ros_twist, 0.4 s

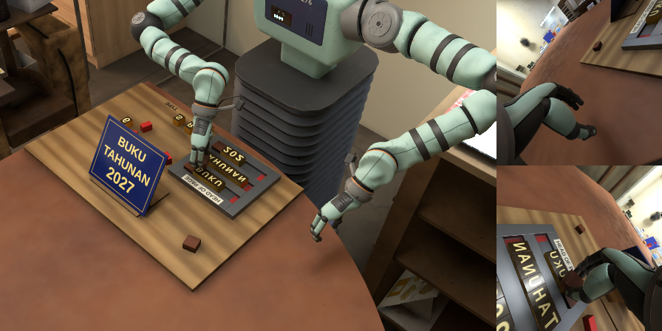R 432 5 825, -8 -3 -100, 92 38 -9, 25, tips 12 20 104, 17 57 105, 3 58 105. L 409 372 838, 0 0 -100, -97 26 0, 42, tips 13 -12 105, 18 -67 106, 3 -67 106. Base. Camera 1137 648 1771, -58 -41 -71, -64 76 9

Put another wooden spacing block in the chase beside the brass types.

right_twist: {linear: {x: 0.017, y: 0.199, z: -0.007}, angular: {x: -0.01, y: 0.05, z: -0.79}}
right_gripper: {position: 0.011}
right_thumb: {thumb_x: 0.000, thumb_y: 0.000, thumb_z: 0.000}
right_index: {index_x: 0.000, index_y: 0.000, index_z: 0.000}
right_middle: {middle_x: 0.000, middle_y: 0.000, middle_z: 0.000}
left_twist: {linear: {x: 0.000, y: 0.001, z: 0.000}, angular: {x: 0.00, y: 0.00, z: 0.00}}
left_gripper: {position: 0.043}
left_thumb: {thumb_x: 0.000, thumb_y: 0.000, thumb_z: 0.000}
left_index: {index_x: 0.000, index_y: 0.000, index_z: 0.000}
left_middle: {middle_x: 0.000, middle_y: 0.000, middle_z: 0.000}
cmd_vel: {linear: {x: 0.000, y: 0.000}, angular: {z: 0.000}}
